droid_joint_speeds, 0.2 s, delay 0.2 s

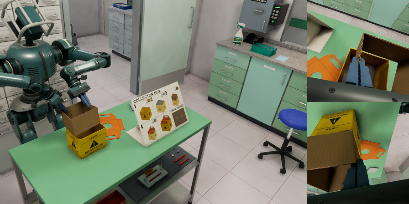R joints 127 46 -125 108 -53 47 140, 468 -116 244, 16 51 -85, -99 13 -11, 2. L joints 93 13 -86 100 -133 92 84, 539 -15 251, 72 2 -69, 0 -100 -4, 2. Torso joints 461. Base. Camera 1460 -784 1001, -47 71 -52, 81 59 7

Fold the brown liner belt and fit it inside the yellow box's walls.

[-0.04, -0.07, 0.01, -0.04, 0.00, -0.04, 0.02, 1.00, -0.02, 0.07, -0.01, 0.02, -0.02, -0.04, -0.02, 1.00, 0.000, 0.000, 0.000, 0.00]
